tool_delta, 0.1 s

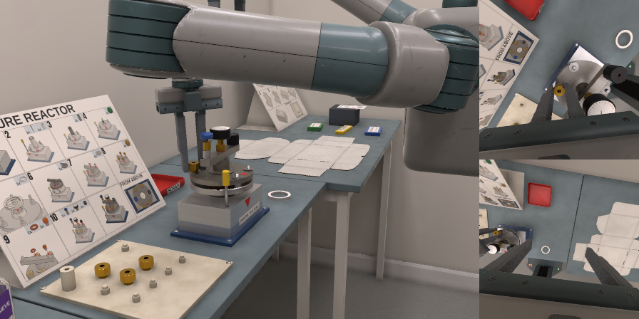R -29 45 1262, 0 100 0, 41 0 91, 128. L -102 277 969, 3 100 1, 95 -3 32, 25. Base. Camera 414, 0 27 96, 100 2 0

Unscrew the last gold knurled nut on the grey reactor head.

R500500500 L500500500499499432475 B500500500
